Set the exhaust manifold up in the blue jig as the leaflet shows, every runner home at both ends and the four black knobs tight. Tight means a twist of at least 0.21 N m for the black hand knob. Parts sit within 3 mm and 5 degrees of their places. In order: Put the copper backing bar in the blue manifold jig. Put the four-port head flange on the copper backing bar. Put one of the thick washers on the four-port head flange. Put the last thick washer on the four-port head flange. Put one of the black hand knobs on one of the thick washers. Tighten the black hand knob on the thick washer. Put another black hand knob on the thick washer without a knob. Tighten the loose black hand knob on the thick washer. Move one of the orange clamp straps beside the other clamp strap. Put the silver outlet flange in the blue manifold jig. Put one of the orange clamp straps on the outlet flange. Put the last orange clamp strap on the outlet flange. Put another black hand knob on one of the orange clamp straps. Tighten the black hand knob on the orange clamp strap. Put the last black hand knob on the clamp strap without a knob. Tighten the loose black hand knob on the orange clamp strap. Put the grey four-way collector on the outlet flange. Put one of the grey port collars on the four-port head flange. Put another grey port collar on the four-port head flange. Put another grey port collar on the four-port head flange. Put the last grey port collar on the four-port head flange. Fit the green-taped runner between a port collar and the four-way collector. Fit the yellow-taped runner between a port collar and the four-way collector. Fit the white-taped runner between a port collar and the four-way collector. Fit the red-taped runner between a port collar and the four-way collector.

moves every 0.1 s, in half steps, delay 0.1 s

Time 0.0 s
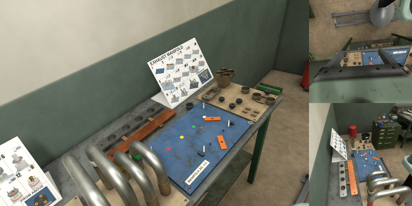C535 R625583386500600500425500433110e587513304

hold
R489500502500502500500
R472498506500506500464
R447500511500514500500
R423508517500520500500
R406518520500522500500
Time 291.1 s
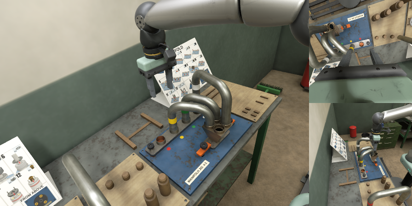C535 R493581382500600501416500445057e563520324

R423502428500494500500
R421502427500494500500
R420504429500494500500
R420508429500494500500
R421512427499492502500
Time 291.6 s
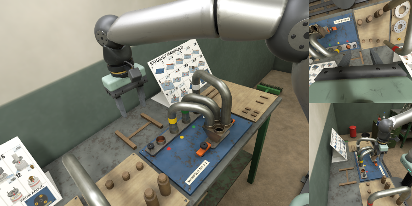C535 R470582362500600500419500441057e552523323

R423512428499492502500
R423514428500494500500
R423520428500494500500
R423524428500494500500
R426526433499494502500
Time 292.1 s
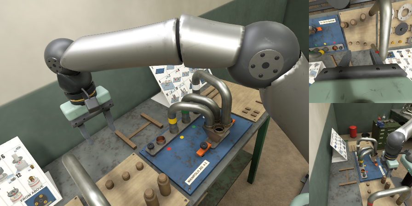C535 R449586342500600500424500436057e536531320

R430530438499494502500
R448530452500496500500
R467528469
R484518487
R495508497499498502500
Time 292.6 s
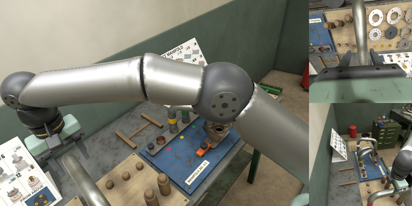C535 R433593328500600500426500433057e522542316

hold
hold
hold
R502512501
R502524501
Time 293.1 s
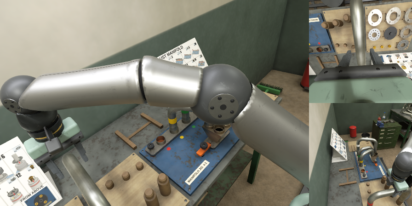C535 R432594327500600500427499432057e522542316

R502532501e501500510
R500536500e501502510
R499538502e498502506
R500536500
R502532501
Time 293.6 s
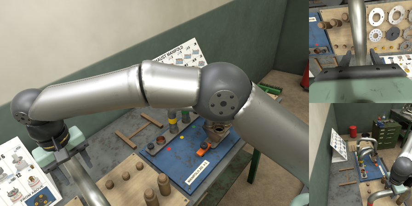C535 R432603327500600500427500432057e522543318

R500524500
R500512500
hold
R500500500
R500500500501500498460
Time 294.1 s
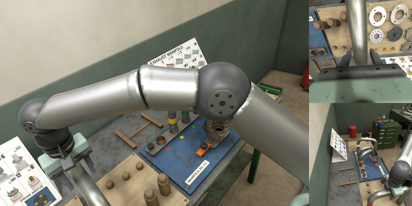C535 R432608328500600500427500432057e522543318

R500500500501500498460
R499500497500500500460
R501500498500500500490
R500498500500500500490
R500484500500500500490
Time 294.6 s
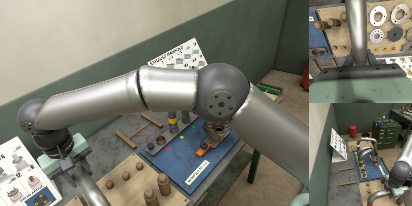C535 R432608327500600500427500432037e522543318

R500468500
R500456500
R501454498
R500468500
hold
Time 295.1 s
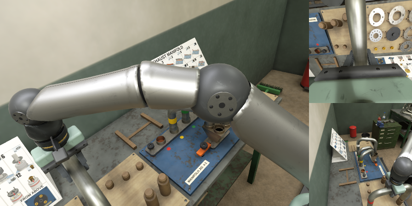C535 R432601327501600500427501432037e522543317

hold
hold
R513484509500498500500
R528474523500494500500
R547464542499488502500
